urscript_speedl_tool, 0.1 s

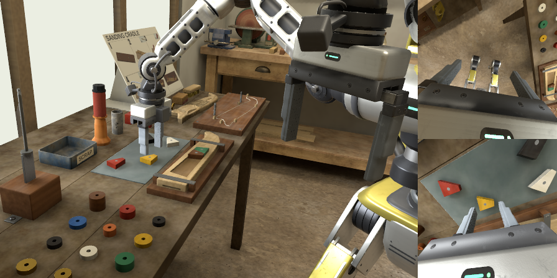R -124 392 896, 1 100 0, 48 0 88, 50. L 150 162 396, 0 100 0, -58 0 82, 110. Camera 439, 3 37 93, 100 -7 0

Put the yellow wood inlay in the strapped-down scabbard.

speedl(in_tool([0.004, -0.004, 0.006, 0.00, 0.07, 0.07]), a=5) # right
rq_move(139) # right
speedl(in_tool([0.000, 0.000, 0.000, 0.00, 0.00, 0.00]), a=5) # left
rq_move(0) # left
